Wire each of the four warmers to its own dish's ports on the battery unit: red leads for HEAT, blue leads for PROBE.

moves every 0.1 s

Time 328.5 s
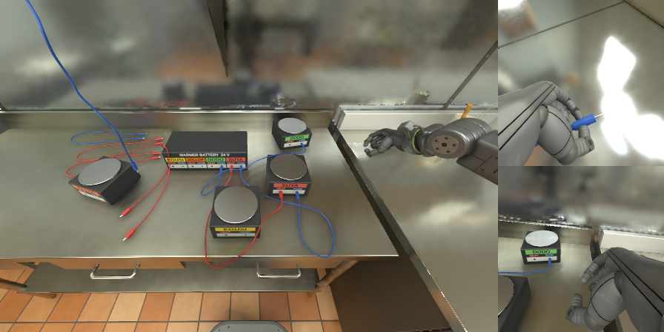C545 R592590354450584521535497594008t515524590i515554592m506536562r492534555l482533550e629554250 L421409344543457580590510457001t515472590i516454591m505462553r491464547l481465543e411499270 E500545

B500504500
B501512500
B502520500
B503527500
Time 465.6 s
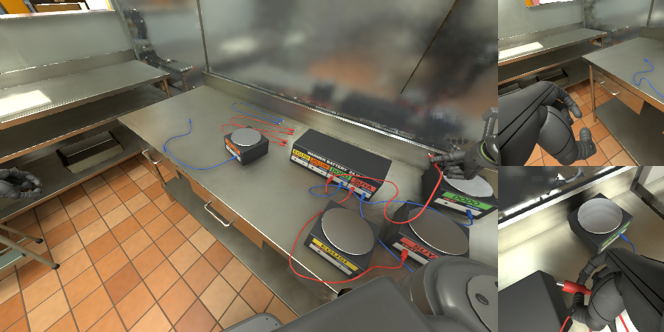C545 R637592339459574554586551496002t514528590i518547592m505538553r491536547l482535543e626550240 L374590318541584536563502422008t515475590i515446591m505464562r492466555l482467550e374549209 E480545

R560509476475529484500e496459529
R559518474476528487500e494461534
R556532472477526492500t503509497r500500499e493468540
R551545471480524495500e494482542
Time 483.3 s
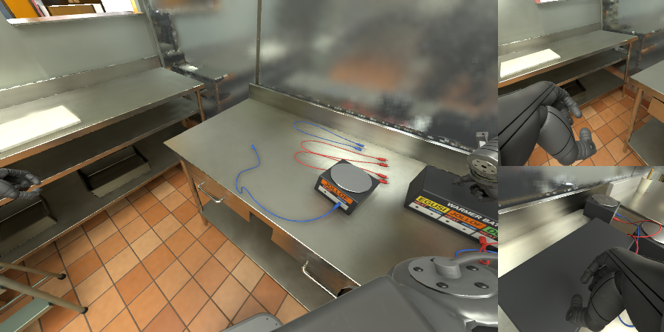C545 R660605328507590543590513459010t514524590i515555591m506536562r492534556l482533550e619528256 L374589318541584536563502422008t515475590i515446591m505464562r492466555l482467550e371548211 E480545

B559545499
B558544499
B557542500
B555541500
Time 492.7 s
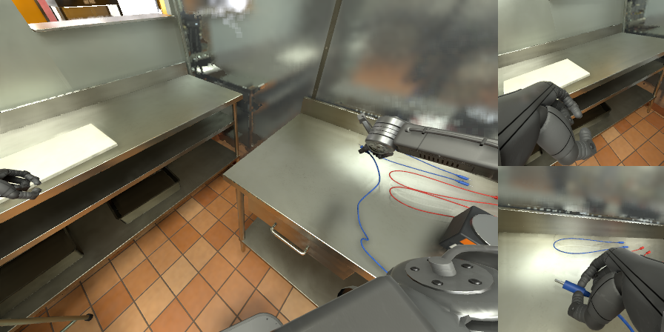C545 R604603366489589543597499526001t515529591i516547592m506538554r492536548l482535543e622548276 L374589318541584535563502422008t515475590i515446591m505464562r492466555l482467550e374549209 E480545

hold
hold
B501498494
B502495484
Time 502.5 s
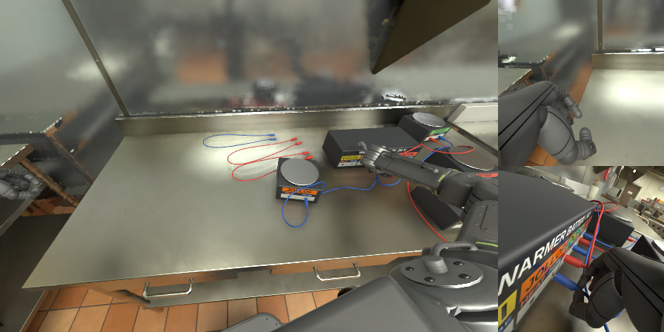C545 R634636374511593534599486507000t514531591i516546592m505536562r492534556l482533550e615570288 L374589318541584536563502422008t515475590i515446591m505464562r492466555l482467550e374549209 E480545

Rt502510494i502490493m500500497l501500498
R500499502t501511495i502489494r500500497
R499498506m500500497l501500498
R499498509m500500497r500500498l501500498
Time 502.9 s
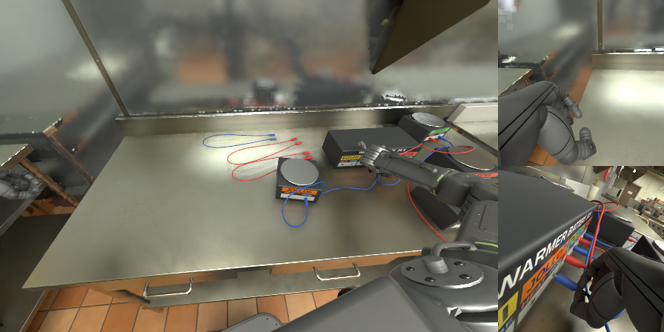C545 R634636375511593534599486507000t513532590i516545592m505536558r492534553l483533548e615570288 L374589318541584536563502422008t515475590i515446591m505464562r492466555l482467550e374549209 E480545

R498498511t502510495r500500498
R498499510m500500497r500500498l500500498
hold
R499500501m500500498r500500498l500500498
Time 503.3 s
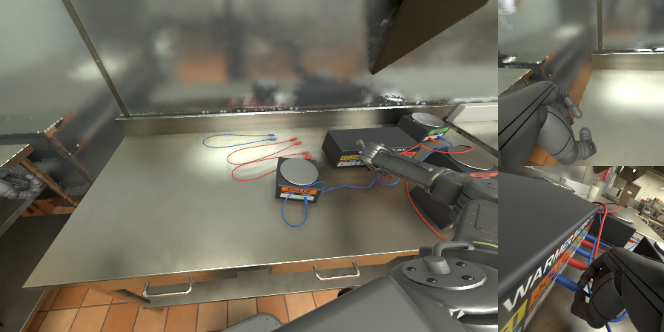C545 R633636377511593534599486507000t513532590i516545592m505536555r492533551l482533545e613572290 L374589318541584536563502422008t515475590i515446591m505464562r492466555l482467550e374549210 E480545

R500499496
R500499495m500501498r500500498l500501498
hold
hold
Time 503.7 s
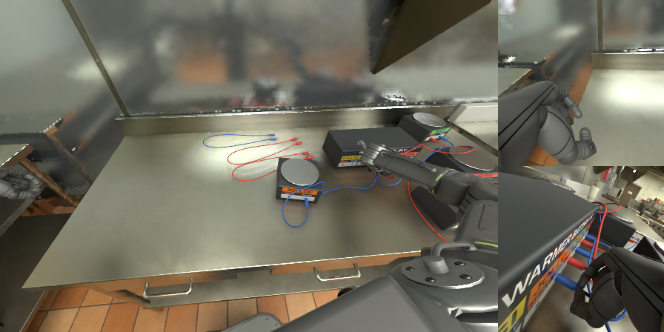C545 R634636375511593534599486507000t514532590i516546592m505537553r492533549l482534543e614571288 L374589318541584535563502422008t515475590i515446591m505464562r492466555l482467550e374548209 E480545

Rm500501499r500501499l500501499
hold
hold
Rt501508495i501491494m500500501l500500501
R500498499t501502498i500498497m500499504r500500502
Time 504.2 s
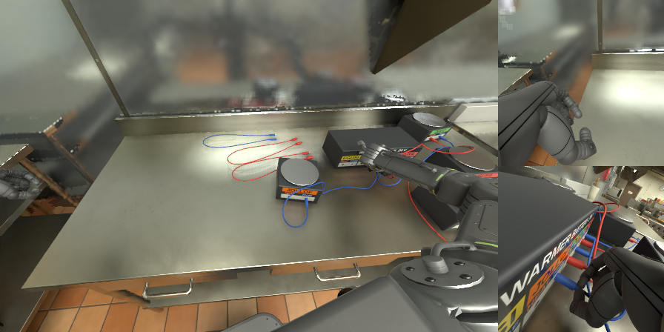C545 R634636375511593534599486507000t515532590i517546592m505538553r492534548l482534543e614570288 L374589318541584536563502422008t515475590i515446591m505464562r492466555l482467550e374549208 E480545

Rt500495500i499505499m500498508r500500504l500499504
Rt499492501i497508499m500500507r500499504l500499506
Rt499492501i498509500m500500505
R500499499t499495500i498505500m500500503r500500502
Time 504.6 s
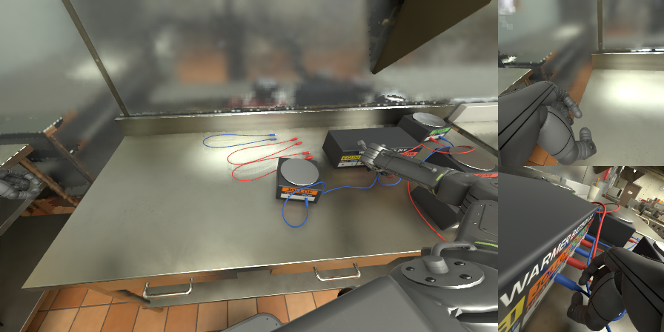C545 R634636375511593534599486507007t515526591i516553591m505537560r492533552l482533549e614570288 L374589318541584536563502422008t515475590i515446591m505464562r492466555l482467550e374549208 E480545

Rt500499500r500500502
hold
Rr500500502
hold
R500497498
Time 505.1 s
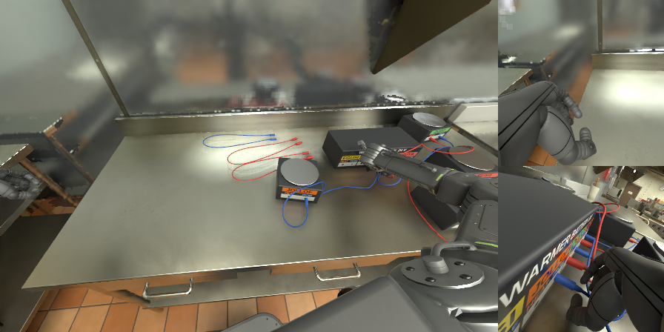C545 R634636375511593534599486507008t514524591i515555591m505536562r492534555l482533549e614570288 L374589318541584536563502422008t515475590i515446591m505464562r492466555l482467550e374549208 E480545

R499493497r500500501l501499501
R499488493
R499483489
R500479486
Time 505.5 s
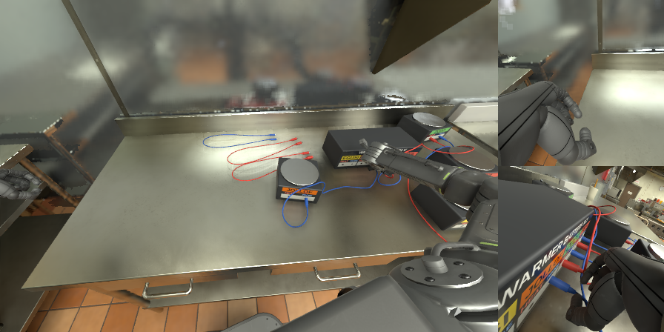C545 R633632373511593535599486507008t515525591i515555591m505536562r492533556l482532550e616568287 L374589318541584536563502422008t515475590i515446591m505464562r492466555l482467550e374549208 E480545

R501475485
R501478487
hold
R500493495
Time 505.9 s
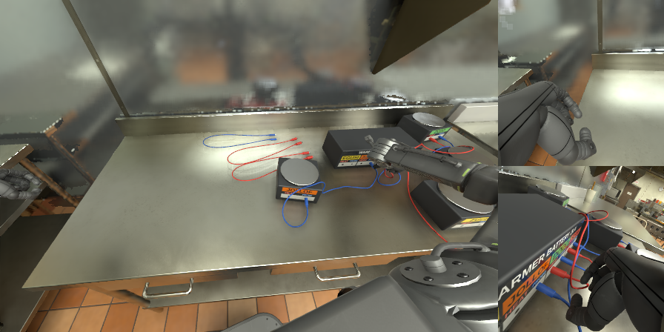C545 R634626370511593535599486507008t515525591i515555591m505536562r492533556l482532550e619562284 L374589318541584536563502422008t515475590i515446591m505464562r492466555l482467550e374549209 E480545

hold
hold
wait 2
R499483499 L498508501499498501500t500501500i500499500
R496466499501498500500 L497514503498496502500
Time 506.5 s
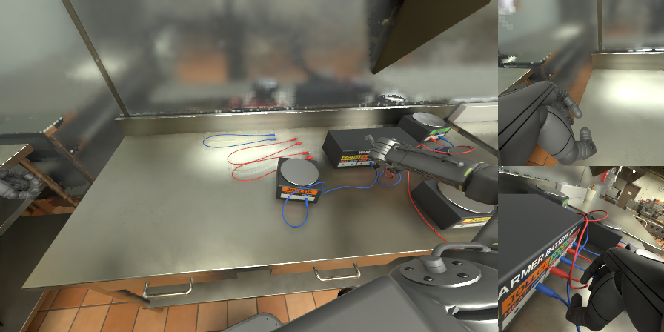C545 R633625370511593534599486507008t515525591i515555591m505536562r492533556l482532550e619561283 L374589318541584536563502423008t515476590i515445591m505464562r492466555l482467550e374549209 E480545

R484449500502492501500 L497515503
R469443501502484502500
R453447502503476503500
R442456502503471503500
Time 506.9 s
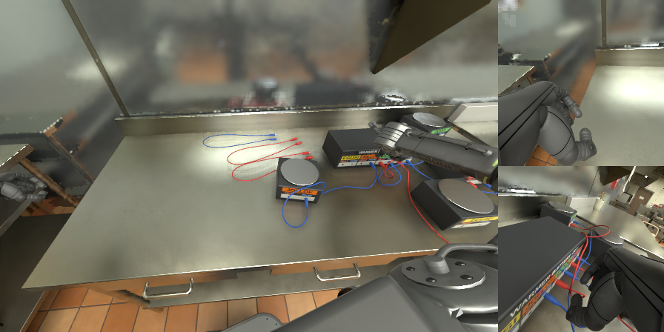C545 R626609371505593537597487519008t515525591i515555591m505536562r492533556l482532550e621552278 L374593319538585535566502425009t515476590i515445591m505464562r492466555l482467550e374548210 E480545

R434469503504467504500
R430481503503465505500
R428490504503464506500 L500499500
R428495504503463506500
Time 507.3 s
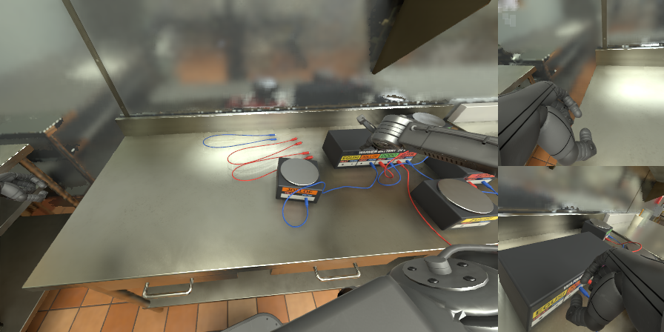C545 R604601372487591539585490552008t515525591i515555591m505536562r492533556l482532550e622547276 L373593319538585535566502425009t515476590i515445591m505464562r492466555l482467550e374548211 E480545

R428497505503463506500
R428496505502463507500
R428493505501463507500
R427488506501463507500
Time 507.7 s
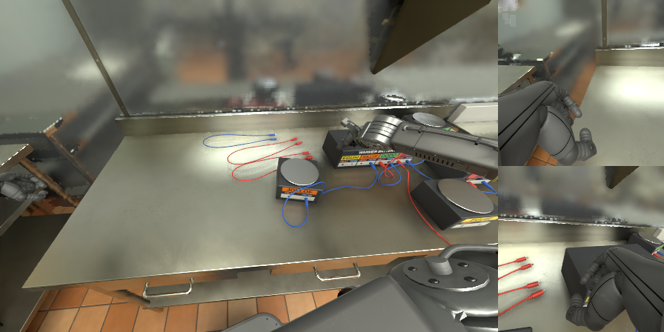C545 R584601374470589533563492578008t515525591i515555591m505536562r492533556l482532550e621550278 L373593319538585535566502425009t515476590i515445591m505464562r492466555l482467550e374548211 E480545

R428483506501464507500
R430479506500465507500
R435477506500467507500
R441478505499470506500e482529529
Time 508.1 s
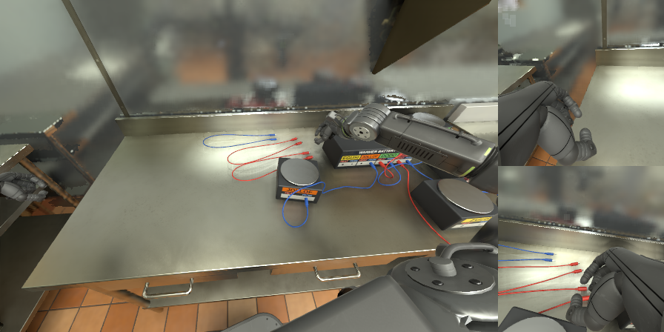C545 R559595376452586516525496597008t515525591i515555591m505536562r492533556l482532550e618559284 L373593319538585535566502425009t515476590i515445591m505464562r492466555l482467550e374548211 E480545

R452481504500476505500e481522528
R463484503500481504500
R477489501
hold
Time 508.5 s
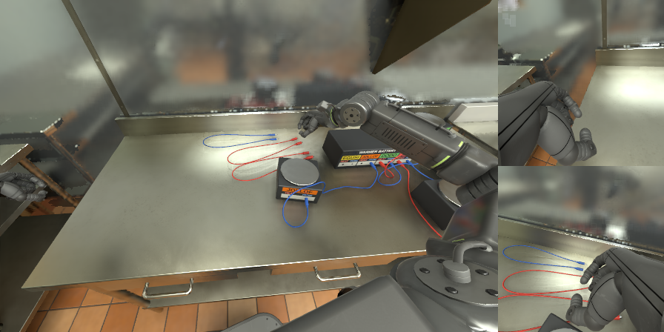C545 R545589377446584503502498600008t515525591i515555591m505536562r492533556l482532550e614564292 L374593319538585535566502425009t515476590i515445591m505464562r492466555l482467550e374548210 E480545

R496497499
R499499499500499500500
hold
hold
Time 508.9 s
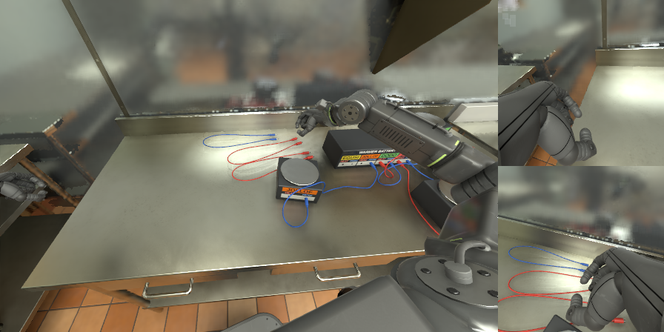C545 R544589377446584502500498600008t515525591i515555591m505536562r492533556l482532550e613565293 L373593319538585535566502425009t515476590i515445591m505464562r492466555l482467550e374548210 E480545

hold
hold
B498496499
B495490497
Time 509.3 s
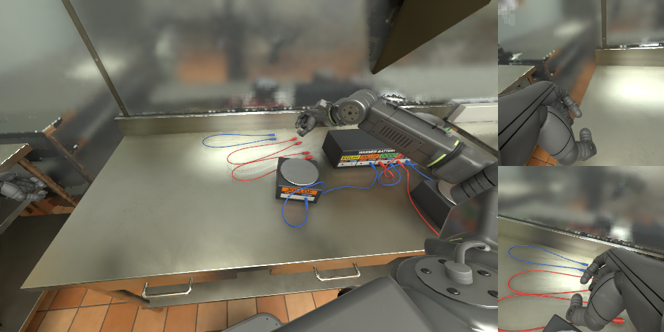C545 R544589377446584502500498600008t515525591i515555591m505536562r492533556l482532550e613565293 L374594319538585535566502425009t515476590i515445591m505464562r492466555l482467550e375548210 E480545

B492483494
B489476492
B485468490
B482462489
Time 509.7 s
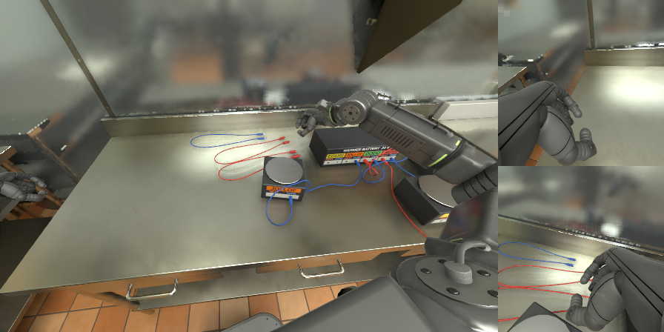C545 R545589377446584502500498600008t515525591i515555591m505536562r492533556l482532550e611565293 L374593319538585535566502425009t515476590i515445591m505464562r492466555l482467550e373548210 E480545

B479456487
B477451485
B474447483
B472443482
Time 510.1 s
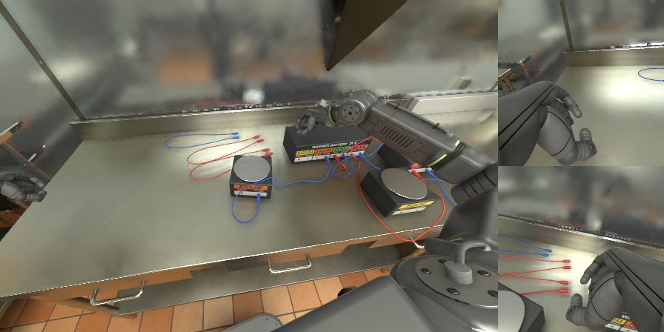C545 R544589377446584502500498600008t515525591i515555591m505536562r492533556l482532550e610565293 L374593319538585535566502425009t515476590i515445591m505464562r492466555l482467550e371548209 E480545

R502499499 B471440481
B470437480
B469436479
B468435480
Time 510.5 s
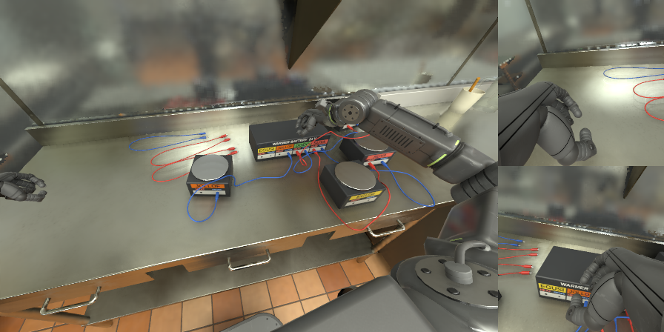C545 R544589377446584502500498600008t515525591i515555591m505536562r492533556l482532550e608565293 L374593319538585535566502425009t515476590i515445591m505464562r492466555l482467550e370548209 E480545

B468435480
B469436480
B470437480
B471440481
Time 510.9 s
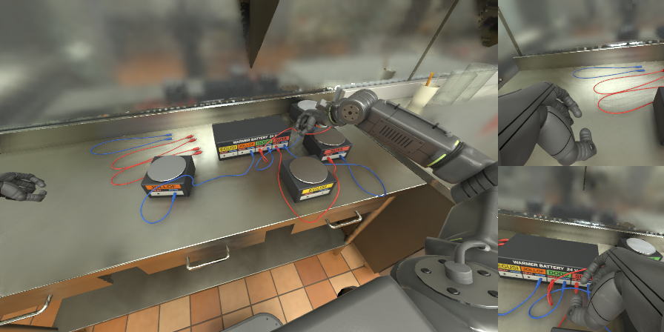C545 R544589377446584502500498600008t515525591i515555591m505536562r492533556l482532550e608565294 L373593319538585535566502425009t515476590i515445591m505464562r492466555l482467550e370548210 E480545

B473443482
B475448483
B477452485
B479457487
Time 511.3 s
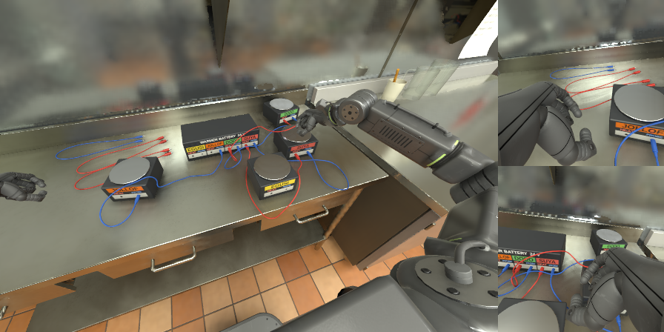C545 R544589377446584502500498600008t515525591i515555591m505536562r492533556l482532550e609565293 L373593319538585535566502425009t515476590i515445591m505464562r492466555l482467550e371548210 E480545

B482463489
B486470491
B489477493
B492484495
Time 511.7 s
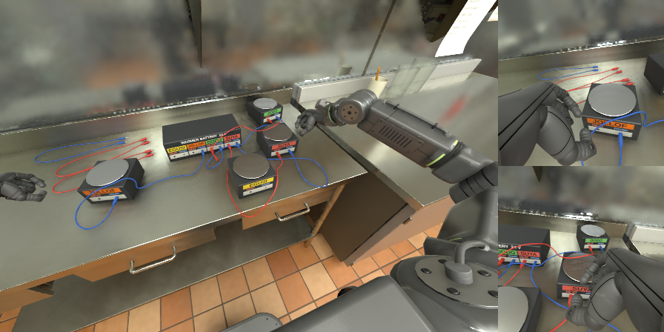C545 R543589377446584502500498600008t515525591i515555591m505536562r492533556l482532550e610565293 L373593319538586535566502425009t515476590i515445591m505464562r492466555l482467550e372548210 E480545

B496491497
hold
hold
hold
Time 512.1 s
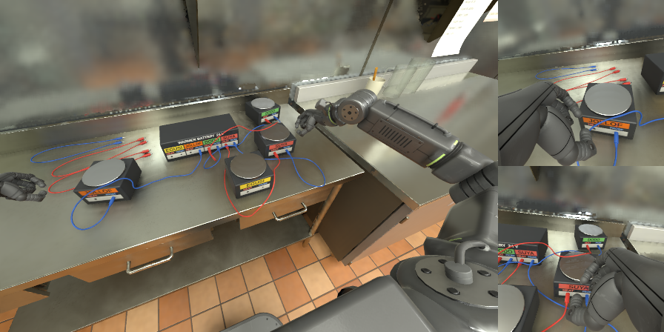C545 R544589377446584502500498600008t515525591i515555591m505536562r492533556l482532550e613565293 L373593319538585535566502425009t515476590i515445591m505464562r492466555l482467550e374548211 E480545

hold
hold
hold
hold
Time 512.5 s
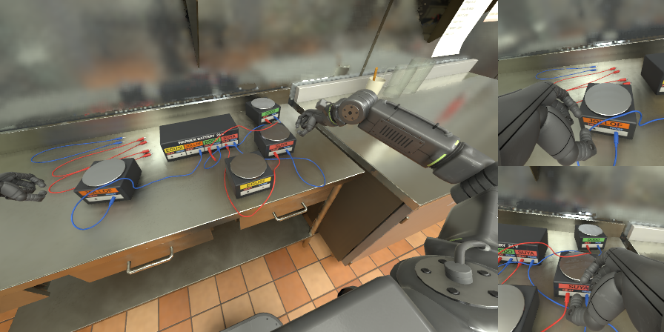C545 R544589377446584502500498600008t515525591i515555591m505536562r492533556l482532550e613565293 L373593319538585535566502425009t515476590i515445591m505464562r492466555l482467550e374548210 E480545

hold
L497511505498496502500
L493522512495491504500
L488530522491484507500
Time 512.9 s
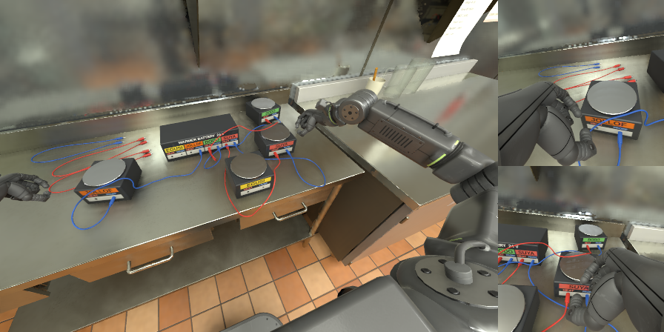C545 R544589377446584502500498600008t515525591i515555591m505536562r492533556l482532550e613565293 L372597321534587535570501428009t515476590i515445591m505464562r492466555l482467550e374548213 E480545

L484532530488478509500
L485536529489479508500
L489541523491483507500
L494540513
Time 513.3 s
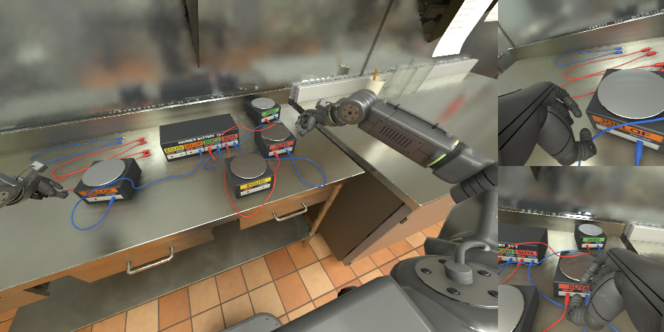C545 R544589377446584502500498600008t515525591i515555591m505536562r492533556l482532550e613565292 L367609330521593529583499444009t515476590i515445591m505464562r492466555l482467550e375547228 E480545

L497535506
L498523501
L500512499500499501500
hold
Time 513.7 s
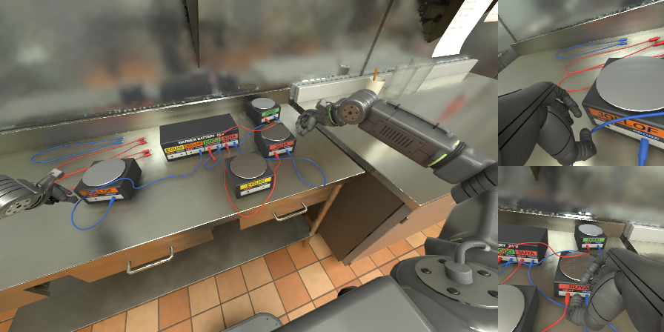C545 R544589377446584502500498600008t515525591i515555591m505536562r492533556l482532550e613565292 L367617331519594529584500446009t515476590i515445591m505464562r492466555l482467550e376549234 E480545

hold
hold
hold
L500506499
L500512499
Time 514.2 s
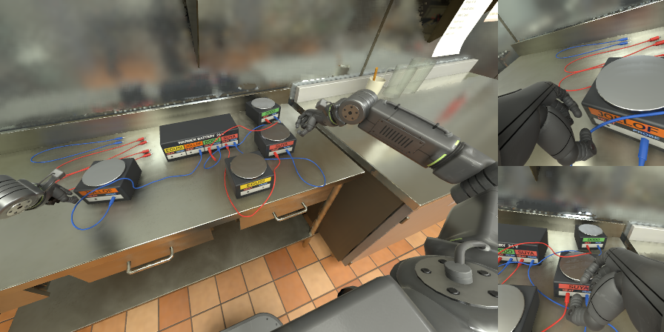C545 R544589377446584502500498600008t515525591i515555591m505536562r492533556l482532550e613565292 L367617331518594529584500446009t515476590i515445591m505464562r492466555l482467550e376550234 E480545

L500518499
L500520499
L500518499
L501515499
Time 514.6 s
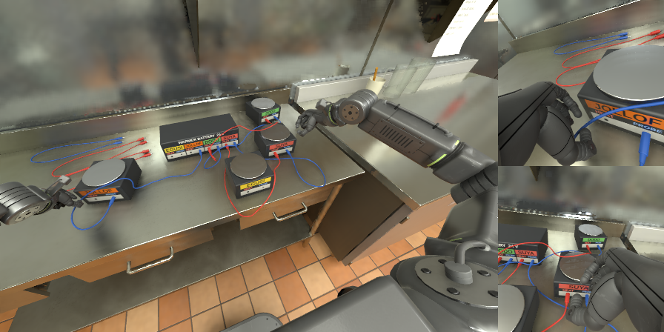C545 R544589377446584502500498600008t515525591i515555591m505536562r492533556l482532550e613565292 L367623331518594529584500446009t515476590i515445591m505464562r492466555l482467550e377552235 E480545

L500510499
hold
L500501499
hold
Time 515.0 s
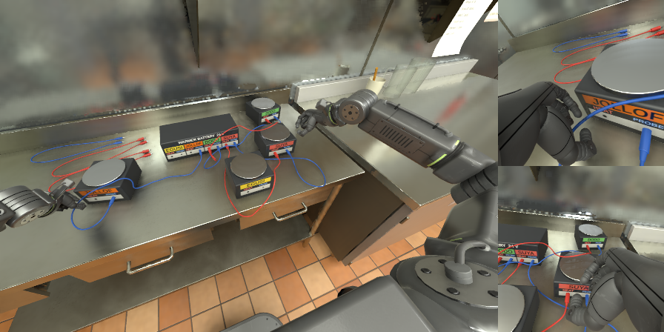C545 R544589377446584502500498600008t515525591i515555591m505536562r492533556l482532550e613565292 L367626331518594529584500446009t515476590i515445591m505464562r492466555l482467550e377554236 E480545

hold
Lt500495500i500505500
hold
hold
Li501505500
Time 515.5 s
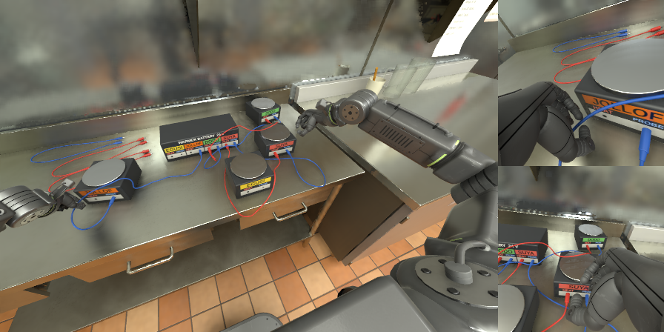C545 R544589377446584502500498600008t515525591i515555591m505536562r492533556l482532550e613565292 L367626331518594529584500446003t515472590i515449591m506464562r492466555l482467550e377554236 E480545

hold
Lt500499500i501505500
Lt500498500i500505500
Lt500497500i500505500
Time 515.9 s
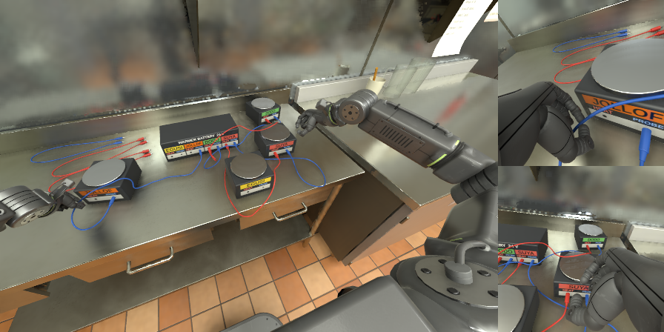C545 R544589377446584502500498600008t515525591i515555591m505536562r492533556l482532550e613565292 L367626331518594529584500446000t515470591i516455592m506464562r492466555l482467550e377554236 E480545

Lt500496500i501504499
Lt500495500i501505499
hold
Lt500498498i500503498
Lt500494496i501506496m500500499r500500499l500500499
Lt501491495i502509494m500500497r500500497l500500498
Lt501490495
Lm500500497l501500498
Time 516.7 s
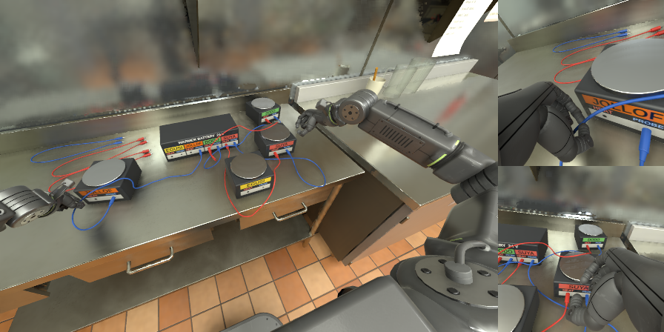C545 R544589377446584502500498600008t515525591i515555591m505536562r492533556l482532550e613565292 L367626331518594529584500446000t515469591i516457592m506464560r492466553l482467548e377554236 E480545

L504499497m500500497r500500498l501500498
L512497494r500500498
L522496491m500500497r500500498l500500498
L531495488r500500498l500500498
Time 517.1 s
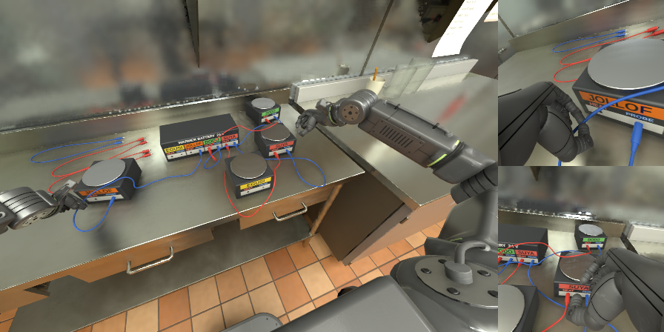C545 R544589377446584502500498600008t515525591i515555591m505536562r492533556l482532550e613565292 L371625329518594529584500446000t515469591i516457592m506463556r492467551l483467546e377553235 E480545

L538496487m500500497r500500498
L541497487r500500498l500500498
L543500488
L543502489m500499499r499499499l500499499
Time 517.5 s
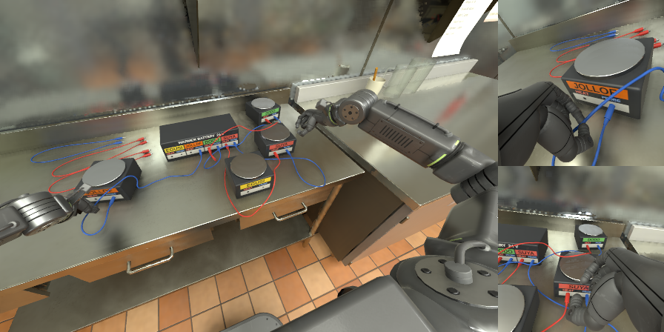C545 R544589377446584502500498600008t515525591i515555591m505536562r492533556l482532550e613565292 L382624326518594529584501446000t515469591i516457592m506463554r492467549l482467544e376554233 E480545

L543505490m500499499l500499499e501503509
L543508492r500499499e503502513
L543511494r500499499l500499499
L542514497
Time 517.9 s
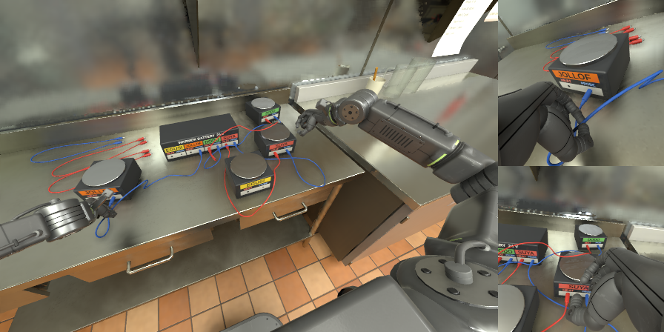C545 R544589377446584502500498600008t515525591i515555591m505536562r492533556l482532550e613565293 L397627323518594529584500446000t515469591i516457592m506462553r492465548l482465543e377555236 E480545

L542516499r500499499
L540518502
L539520503r500499499
L538522505e514514531
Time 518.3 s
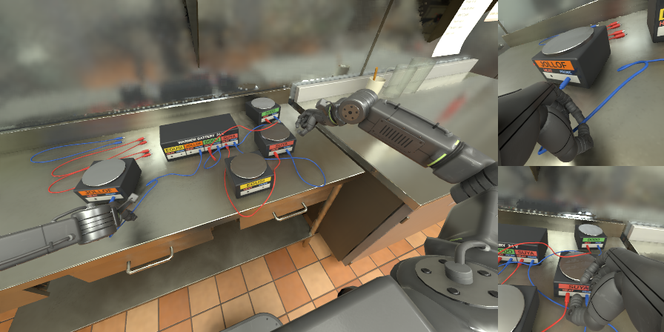C545 R544589377446584502500498600008t515525591i515555591m505536562r492533556l482532550e613565292 L409633324518594529584500446000t515469591i516457592m506462553r492464547l482465543e379559243 E480545

L536522506e516513532
L532521507
L527518506
L521514505
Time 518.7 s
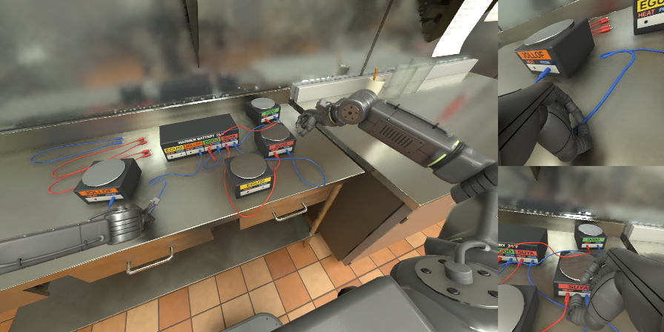C545 R544589377446584502500498600008t515525591i515555591m505536562r492533556l482532550e613565292 L419640326518594529584500446000t515469591i516457592m506462553r492464547l482465543e384563252 E480545

L514509503
L508505501
hold
hold
